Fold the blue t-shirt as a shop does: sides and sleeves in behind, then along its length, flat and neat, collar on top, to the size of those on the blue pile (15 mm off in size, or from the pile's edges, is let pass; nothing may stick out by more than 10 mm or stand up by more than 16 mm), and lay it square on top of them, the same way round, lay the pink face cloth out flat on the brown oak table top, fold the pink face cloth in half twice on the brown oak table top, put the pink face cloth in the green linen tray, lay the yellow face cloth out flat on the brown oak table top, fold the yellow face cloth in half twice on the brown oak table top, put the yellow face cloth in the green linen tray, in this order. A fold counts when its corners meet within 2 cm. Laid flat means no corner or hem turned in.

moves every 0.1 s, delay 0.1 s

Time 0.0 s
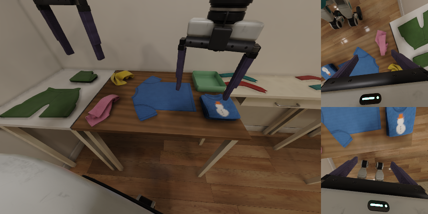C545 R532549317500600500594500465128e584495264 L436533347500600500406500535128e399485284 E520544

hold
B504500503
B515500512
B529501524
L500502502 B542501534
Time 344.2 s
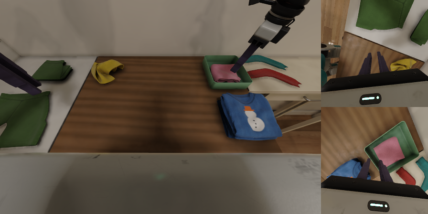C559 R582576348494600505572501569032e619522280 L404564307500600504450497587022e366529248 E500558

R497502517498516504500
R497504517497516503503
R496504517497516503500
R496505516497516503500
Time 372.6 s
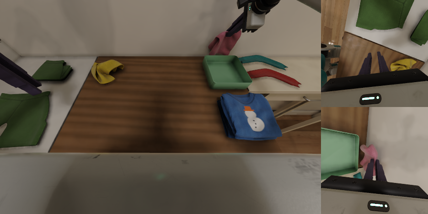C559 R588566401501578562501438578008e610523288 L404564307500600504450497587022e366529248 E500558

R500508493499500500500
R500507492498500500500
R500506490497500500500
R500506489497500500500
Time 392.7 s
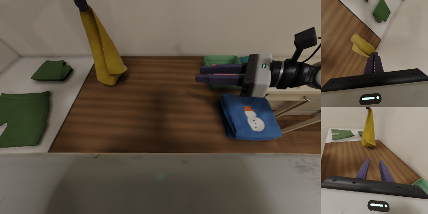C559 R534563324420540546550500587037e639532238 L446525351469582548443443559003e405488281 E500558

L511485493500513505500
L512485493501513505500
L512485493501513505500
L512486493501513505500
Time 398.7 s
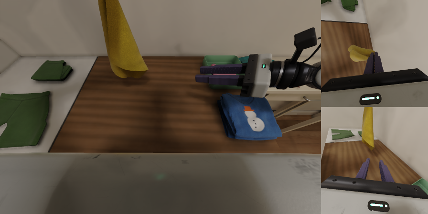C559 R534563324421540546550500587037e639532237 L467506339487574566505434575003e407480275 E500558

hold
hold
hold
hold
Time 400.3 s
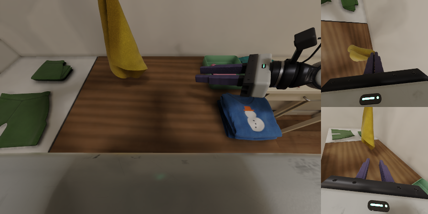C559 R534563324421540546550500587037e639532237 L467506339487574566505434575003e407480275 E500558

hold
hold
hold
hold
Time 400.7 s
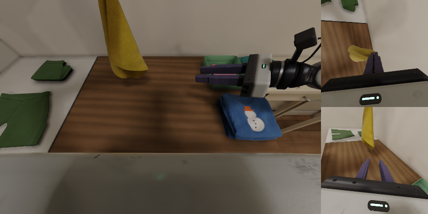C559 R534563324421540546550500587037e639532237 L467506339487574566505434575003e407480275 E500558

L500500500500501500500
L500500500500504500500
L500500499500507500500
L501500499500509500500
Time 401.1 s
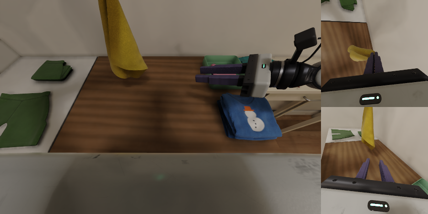C559 R534563324421540546550500587037e639532237 L467506339490574567508434575003e406480275 E500558

L501500499500509500500
L501500499500509500500
L501500499500510500500
L501500498500510500500
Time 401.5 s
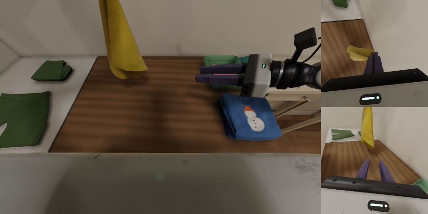C559 R534563324421540546550500587037e639532237 L467506339499574567518434573003e401483274 E500558

L501500498500510500500
L501500499500511500500
L501500499500512500500e488507495
L501500499500512500500
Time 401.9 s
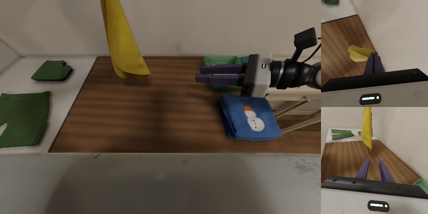C559 R534563324421540546550500587037e639532237 L467506338510574567530434569003e396487274 E500558

L501500499500511500500
L501500499500511500500
L501500498500512500500
L501500498500512500500
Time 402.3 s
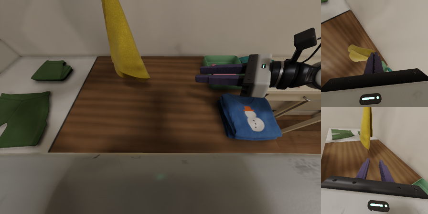C559 R534563324421540546550500587037e639532237 L468506338522574564542434562003e391491272 E500558

L501500499500512500500
L501500499500512500500
L501500499500513500500
L501499499501513500500
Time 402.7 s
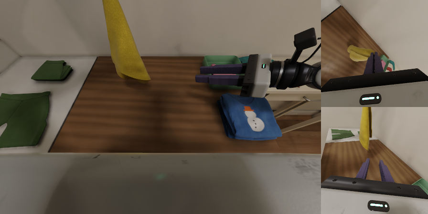C559 R534563324421540546550500587037e639532237 L468506337535574558554434552003e387496272 E500558

L501500498500512500500
L501500498500512500500
L501500499500512500500
L501500499500512500500
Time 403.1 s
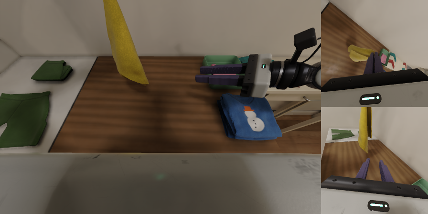C559 R534563324421540546550500587037e639532237 L469506336544574552562434542003e386499272 E500558

L501500499500512500500
L501500498500512500500e499504501
L501500498500511500500
L501500499500511500500
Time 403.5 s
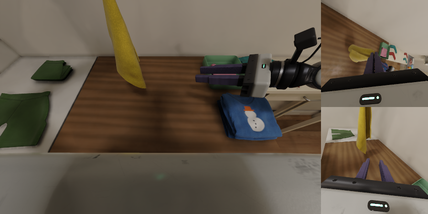C559 R534563324421540546550500587037e639532237 L469506336552574543569434530003e385502273 E500558

L501500499500511500500
L501500499500511500500
L501500499500511500500
L502500499500510500500
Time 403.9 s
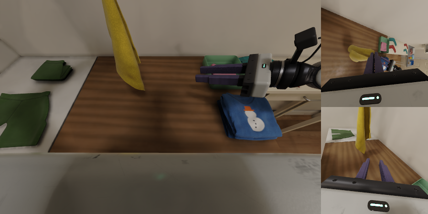C559 R534563324421540546550500587037e639532237 L469506335559574533573434519003e386504275 E500558

L502500498500510500500
L501500498500510500500
L501500499500509500500
L500500499501508500500e503499503
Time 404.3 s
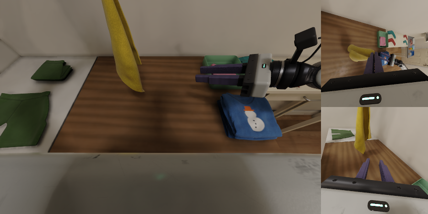C559 R534563324421540546550500587037e639532237 L470506335563574524574434507003e387505278 E500558

L501500499501508500500
hold
hold
hold
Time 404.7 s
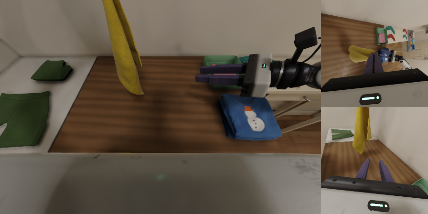C559 R534563324421540546550500587037e639532237 L470506334565574519575434501003e389505279 E500558

hold
hold
hold
hold
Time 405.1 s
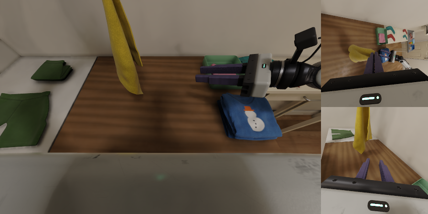C559 R534563324421540546550500587037e639532237 L470506334565574519575434501003e389505279 E500558

hold
hold
hold
hold
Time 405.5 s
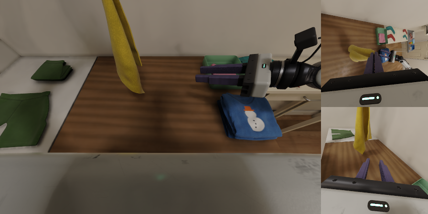C559 R534563324421540546550500587037e639532237 L470506334565574519575434501003e389505279 E500558

hold
hold
hold
hold
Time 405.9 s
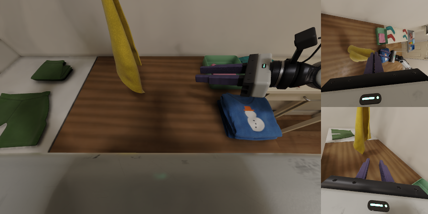C559 R534563324421540546550500587037e639532237 L470506334565574519575434501003e389505279 E500558

hold
hold
hold
hold
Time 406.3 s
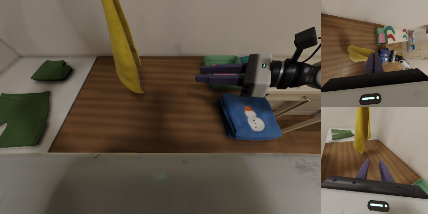C559 R534563324421540546550500587037e639532237 L470506334565574519575434501003e389505279 E500558

hold
hold
hold
hold
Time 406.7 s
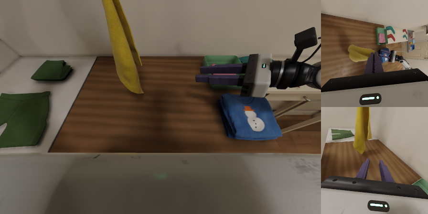C559 R534563324421540546550500587037e639532237 L470506334565574519575434501003e389505279 E500558

hold
hold
hold
hold
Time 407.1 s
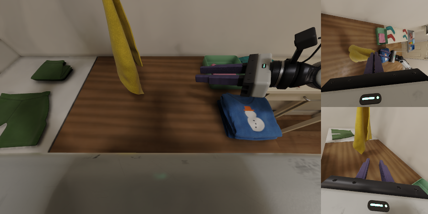C559 R534563324421540546550500587037e639532237 L470506334565574519575434501003e389505279 E500558

hold
hold
hold
R494500502
R487499505
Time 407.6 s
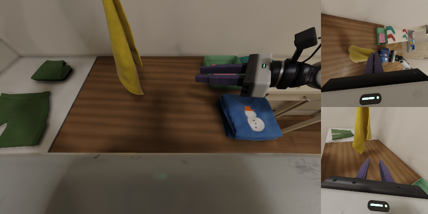C559 R534563324421540546550500587037e639532238 L470506334565574519575434501003e389505279 E500558

R484498506
R483498506
R482499506e496498522
R482499506e494496522
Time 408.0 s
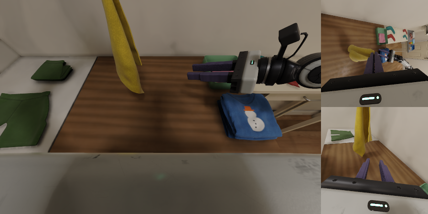C559 R526562326420540546550500587037e637533245 L470506334565574519575434501003e389505279 E500558

R481498506
R480499505501502501500
R480499504502504502500
R479498502503505504500
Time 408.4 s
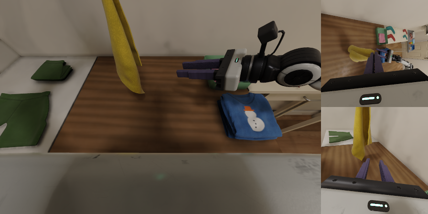C559 R517562329421538549552499585037e634532257 L470506334565574519575434501003e389505279 E500558

R478498501503506504500
R479499501503506504500
R479498501503506505500
R479497501504506505500
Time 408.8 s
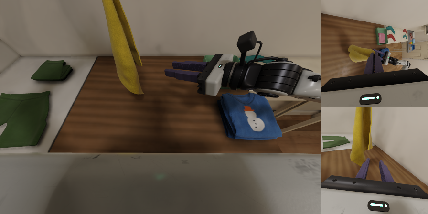C559 R507561329423531556559499581037e629541265 L470506334565574519575434501003e389505279 E500558

R480497501504506504500
R481498500503506504500
R482498500503505504500
R482499500503505504500
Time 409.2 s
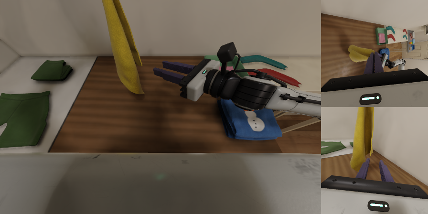C559 R498560329427523564566499575037e621554273 L470506334565574519575434501003e389505279 E500558

R483499500503505504500e479521514
R486498500502504503500e482516512
R492499499
hold
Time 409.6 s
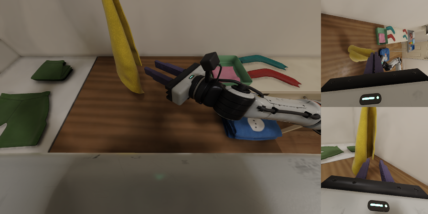C559 R492560329430518569570500571037e614560277 L470506334565574519575434501003e389505279 E500558

R500500500501500500500 L500499500500501500500
hold
hold
hold
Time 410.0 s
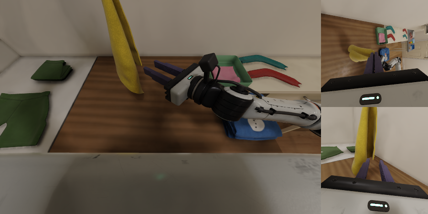C559 R492560329430518569570499571037e613561278 L470505334565574518575434500003e389505280 E500558

hold
hold
hold
R496501503
R492501506
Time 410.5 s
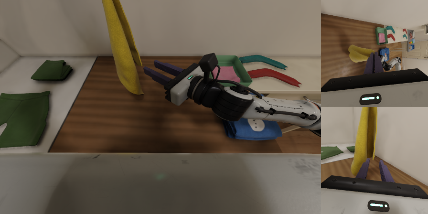C559 R492560330430518569570500571037e613561278 L470505334565574518575434500003e389505280 E500558

R490501508
R491502508
R491502508
R491501507
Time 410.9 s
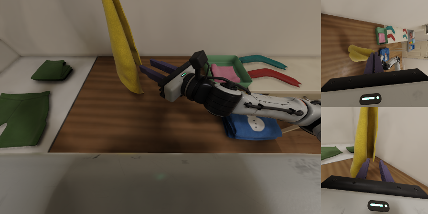C559 R487561333430518569570500571037e608563281 L470505334565574519575434500003e389505280 E500558

R492501507
R492501508
R491501508
R491500508
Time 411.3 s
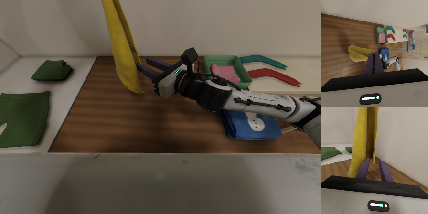C559 R484561337430518569570500571037e605564283 L470505334565574519575434500003e389505280 E500558

R491500507
R492501507
R495501504
hold
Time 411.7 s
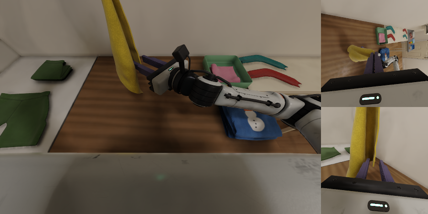C559 R480561340430518569570500571037e601564286 L470505334565574519575434500003e389505280 E500558

hold
R500500500500500500483
hold
hold
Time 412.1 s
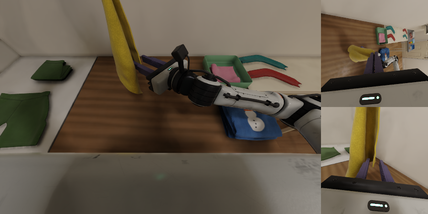C559 R480561340430518569570499571037e601564286 L470505334565574518575434500003e389505280 E500558

hold
hold
hold
R500500500500500500480
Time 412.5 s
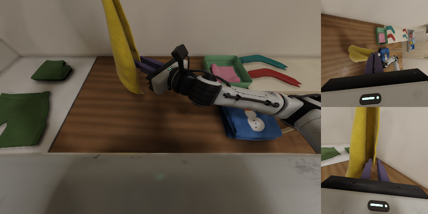C559 R480561340430518569570499571020e601564286 L470505334565574518575434500003e389505280 E500558

hold
hold
hold
hold
hold
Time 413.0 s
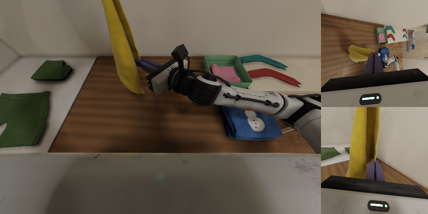C559 R480561340430518569570499571003e601564286 L470505334565574519575434500003e389505280 E500558

hold
hold
hold
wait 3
R505499498499499497500 L499501498
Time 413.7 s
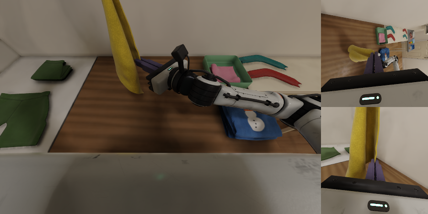C559 R480561340430518569570499571003e601564286 L470505334565574519575434500003e389505280 E500558

R509498496498498494500e511479503 L498501496501502500500
R511497495498498493500e513474503 L497501495502503500500
R512497494498498492500 L497502495502503500500
R513496494499497492500 L497502494502503500500
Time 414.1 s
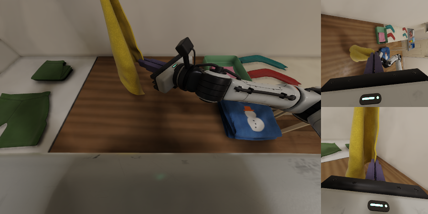C559 R484561338430525567568495573003e605558287 L469506333566573518575434497003e387506279 E500558

R513496493498497491500 L497502494503503500500
R513495493498497490500 L498503494503503500500
R514495493498497490500 L497503494502503500500
R515495492498497490500 L497504494502503500500
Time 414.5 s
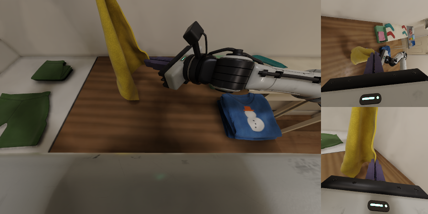C559 R490559335431536563564488576003e610546287 L468508330566573518575434491003e385508277 E500558

R515494492498497489500 L498504493503503500500
R515493493497497489500 L498504492503504500500
R514493492497496489500 L497504493503504500500
R515493492498496489500 L498505493503504500500
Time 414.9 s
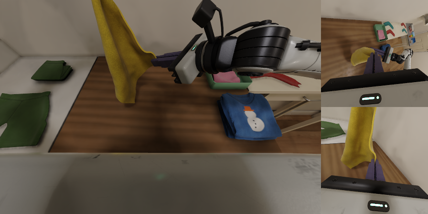C559 R497556331436549559558481579003e614535285 L467509327567572518574434485003e382510275 E500558

R515492491498497488500 L499506492503504500500
R515491491497497488500 L498506493503504500500
R515491492497496488500 L498506493503504500500
R515491492497496488500 L499507493503504500500
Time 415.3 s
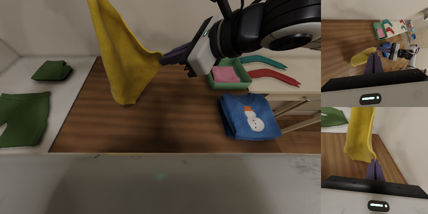C559 R504552328442562553549475583003e616525283 L466512324568571518573435478003e380513273 E500558

R515491491497496488500e498479497 L500507492503504500500
R514490490498496488500 L499507492503504500500
R514490490498497488500 L499507493503504500500e494503492
R514490491497497488500 L500508493503504500500
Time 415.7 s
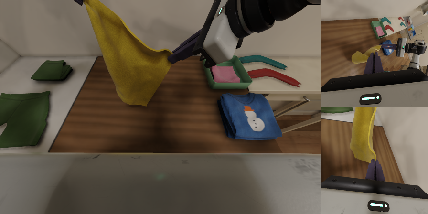C559 R510548323452573548539470587003e616516282 L466515320569570517571437470003e377516270 E500558

R513490491497496488500 L501508492503504500500
R512489491498496488500 L501508493503504500500
R512489491498497488500 L501508493503503500500
R512489491497497488500 L501509493503504500500
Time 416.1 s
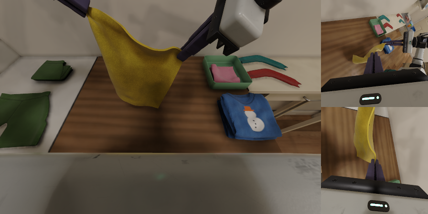C559 R516543319463583542529467590003e613509282 L466519317570569516570438464003e375518267 E500558

R512489492497497489500 L501508493503504500500
R511490492498496489500 L502508494503504500500
R510490492498496489500 L502508494503503500500
R509490492498497489500 L502508494503503500500
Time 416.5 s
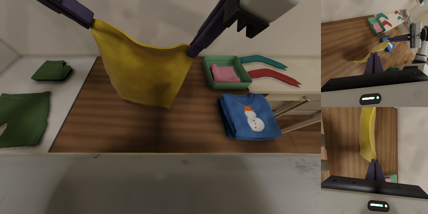C559 R521538315476590537518466592003e609503283 L467523314571569516568440457003e373520265 E500558

R509490492498498490500 L503508494502503500500
R508490493498497491500 L503508494502503500500
R507491493498497491500 L503508494502503500500
R507491493499497491500e491484496 L503507495502503500500
